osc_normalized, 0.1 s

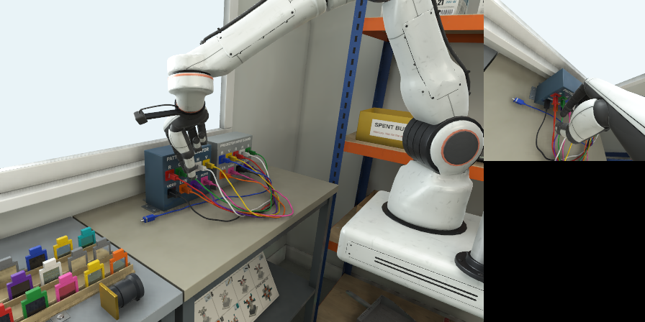R 583 230 149, -6 -26 -96, 90 -43 6, 5, tips 22 48 177, 22 85 178, 9 62 106, -14 57 94, -31 55 84. Base. Camera 6 783 427, 56 -77 -30, -79 -60 6

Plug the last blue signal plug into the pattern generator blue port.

[0.019, 0.066, -0.039, -0.030, 0.028, 0.118, 0.94, 0.000, 0.000, 0.000, 0.000, 0.000, 0.000, 0.000, 0.000, 0.000, 0.000, 0.000, 0.000, 0.000, 0.000, 0.000, 0.000, 0.000, 0.000]
